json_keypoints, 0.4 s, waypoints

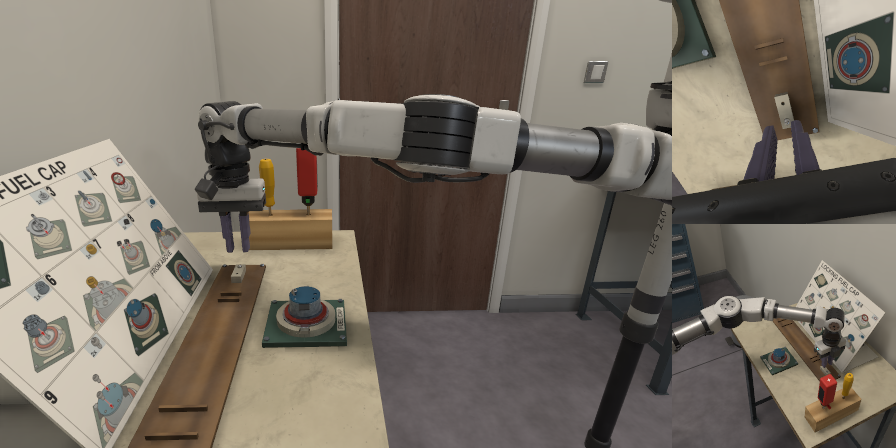R 910 -111 72, -1 0 -100, 100 9 -1, 18. Camera 681 565 385, 6 -93 -37, -100 -6 -1
{"arm": {"points": [910.8, -111.6, 191.8, 890.6, -112.7, 72.0, 928.5, -109.4, 71.6]}}

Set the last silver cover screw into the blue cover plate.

{"arm": {"points": [912.6, -117.8, 154.5, 893.2, -118.8, 34.6, 931.1, -115.5, 34.5]}}
